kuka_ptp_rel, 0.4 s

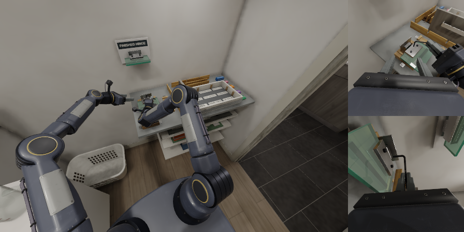R joints 2 61 14 89 34 -78 49, 703 -222 110, 85 -52 -6, 2 -8 100, 4. L joints -1 68 32 45 -3 40 122, 736 -72 152, 39 -74 -55, -88 -47 0, 60. Torso joints 542. Base. Head -29 48. Camera 44 -38 654, 58 -33 -74, -49 -87 0

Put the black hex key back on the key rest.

R: PTP_REL {A1 7.53, A2 -5.93, A3 7.57, A4 -1.42, A5 12.29, A6 11.76, A7 4.08}
R: GRIP(0.0)
